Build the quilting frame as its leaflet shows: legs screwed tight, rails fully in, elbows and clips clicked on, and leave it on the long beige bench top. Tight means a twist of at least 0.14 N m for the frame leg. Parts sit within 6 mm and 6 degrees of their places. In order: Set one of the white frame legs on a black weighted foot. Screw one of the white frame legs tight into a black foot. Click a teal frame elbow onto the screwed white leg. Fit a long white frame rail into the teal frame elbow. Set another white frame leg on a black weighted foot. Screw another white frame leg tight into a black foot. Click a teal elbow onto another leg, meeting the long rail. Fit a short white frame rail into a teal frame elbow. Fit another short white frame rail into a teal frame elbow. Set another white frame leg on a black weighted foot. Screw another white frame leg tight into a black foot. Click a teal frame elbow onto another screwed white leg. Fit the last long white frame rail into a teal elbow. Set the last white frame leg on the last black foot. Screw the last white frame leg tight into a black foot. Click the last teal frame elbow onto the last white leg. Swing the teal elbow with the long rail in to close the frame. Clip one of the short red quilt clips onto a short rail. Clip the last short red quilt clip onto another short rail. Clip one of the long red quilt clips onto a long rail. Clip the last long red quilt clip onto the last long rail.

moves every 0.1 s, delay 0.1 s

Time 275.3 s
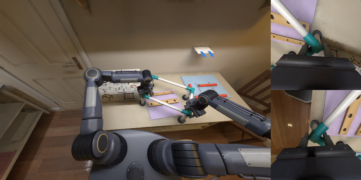C554 R598657312500600499469501595049e629572245 L519657350501600499406500466050e441590340

R498499499 L499499498
R498499498 L499499498
hold
hold
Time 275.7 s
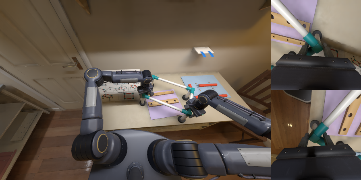C554 R598657312500600500469500595049e629573245 L519658350501600500406501466050e441590340

hold
R498499500500500500515 L500499499501500500516
hold
hold
R499499499 L499499499
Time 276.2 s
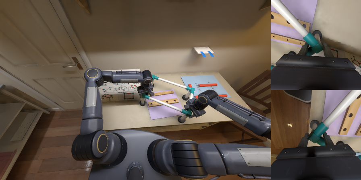C554 R598657312500600500469500595056e630573245 L519658350501600500406501467052e442590340

hold
hold
R499495499 L498495499e499502500
R499488499 L498487499
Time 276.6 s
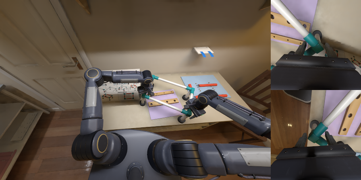C554 R598657312500600500469500595064e630573245 L519658350501600500406501467066e442590340

R499481499 L499477499500498500500
R499476499e495489494 L499469499500496500500
R499476499e495490494 L499469499500492500500
R499481499e496492496 L498475499500487500500
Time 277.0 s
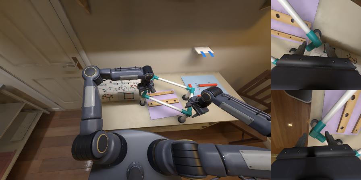C554 R598649312500600500469500595064e628569243 L519647350501600500407501463066e441586339

R499487499e497495497 L499481500500483500500
L499485500499482501500
L499488499499484501500
L499491499500488500500
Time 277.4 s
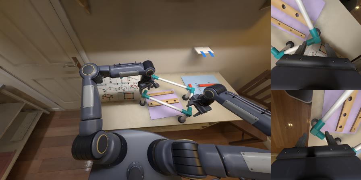C554 R598645312500600500469500595064e626566242 L519639350500600500419500441066e442580337

L498494499500493500500
L499497499500497500500
hold
hold
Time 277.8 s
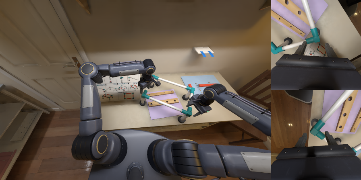C554 R598645312500600499469500595064e626566242 L519638350500600500425500434066e442578336

hold
B500498500
B501492502
B502484504
B503474506
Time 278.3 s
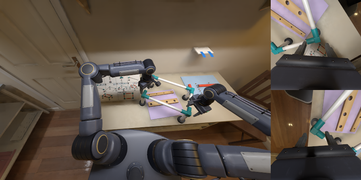C554 R598644312500600500469501595064e626566242 L519638350500600500425500434066e442578337

B504466507
B505458509
B506450512
B506444513
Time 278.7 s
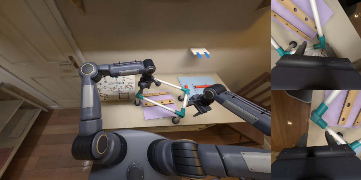C554 R598644312500600499469501595064e624566241 L519638350500600500425500434066e441578337

B507439514
B508437514
B509432516
B508431516
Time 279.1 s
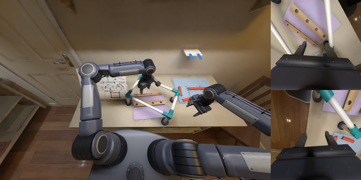C554 R598645312500600500469500595064e623566241 L519638350500600500425500434066e439578337

B508428517
B508431516
B508433515
B508434515
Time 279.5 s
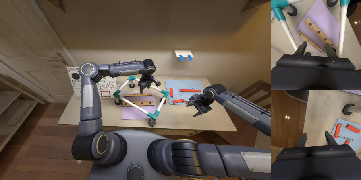C554 R598645312500600500469500595064e622566241 L519638350500600500425500434066e439578337

B507441513
B507445512
B506450512
B505458510
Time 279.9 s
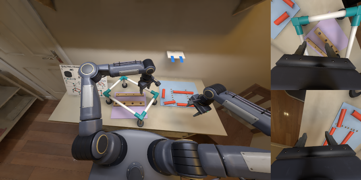C554 R598645312500600500469500595064e623566241 L519638350500600500425500434066e439578337

B504466508
B503474506
B502482504
B501492502
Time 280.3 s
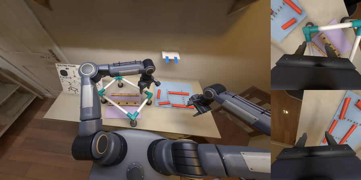C554 R597645312500600499469500595064e625566242 L519638350500600500425500434066e440578336

hold
hold
hold
hold
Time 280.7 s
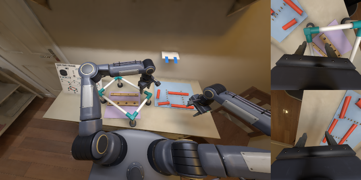C554 R598644312500600500469500595064e626566242 L519638350500600500425500434066e442578336

L504503492500496500497
L509507484500492500495
L516511475500488500500
L521514469500484500500
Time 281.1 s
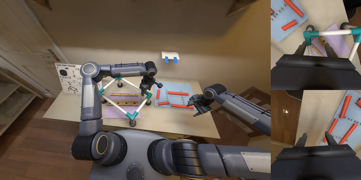C554 R598645312500600499469500595064e626566242 L522640346500600500431500428066e444578337

L526517468500482500496e526504503
L529519472500481500494e531507503
L533521480500481499500e535509502
L535522488500482499497e537512501
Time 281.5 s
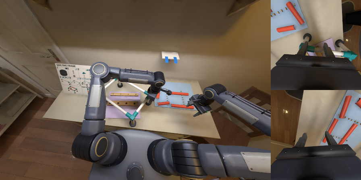C554 R598645312500600500469500595064e626566242 L534648334499600500452499412055e455579338

L537522496500482500500
L537522504500481500497
L535520512501481499500
L534519519501481499497
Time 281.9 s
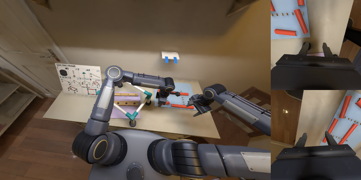C554 R598645312500600500469500595064e626566242 L550658334499600499479499402049e472584337

L532517525500482500500e534520493
L530516528500482500500e533523492
L523517524501485499500
L516518518501490499500
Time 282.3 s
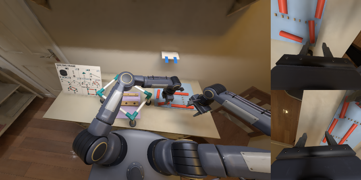C554 R598645312500600500469500595064e626566242 L564666344499600499506499400046e486592334

R498499499 L508517509501495499500
L502515503
L499509500
hold
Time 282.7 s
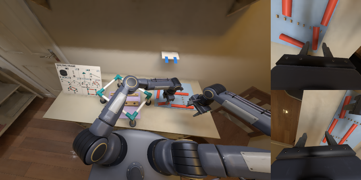C554 R597645312500600500469500595064e626566242 L567673348500600500513500401046e492598332

hold
hold
hold
L499507500
L499517500
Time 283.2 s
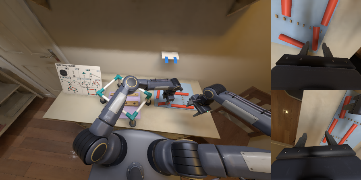C554 R597645312500600500469500595064e626566242 L567674348500600500512500401046e492598332

L498524500
L498524499
L499521499e503518500
L499517499e502516500
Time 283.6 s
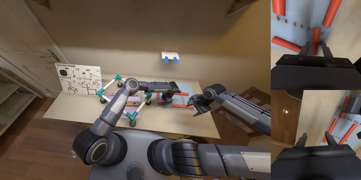C554 R597645312500600500469500595064e626566242 L567684348500600500512500401046e493603332

L499510499e502508499
hold
hold
L499498499500500500460
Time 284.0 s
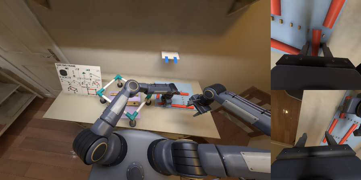C554 R597644312500600499469500595064e626566242 L567687348500600500512500401046e493607332

L499499499500500500460
L499499500500500500460
L499500499500500500460
L499500499500500500472
